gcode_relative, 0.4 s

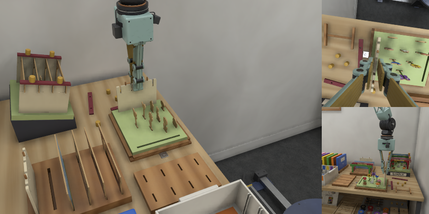R 660 -523 127, 0 0 -100, 0 100 0, 12. Base. Camera 921 273 639, -32 -74 -59, -92 40 1

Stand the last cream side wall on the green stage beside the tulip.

G91 G1 X3.8 Y2.6 Z47.2 A-0.2 B-0.2 C-2.0 S25.0
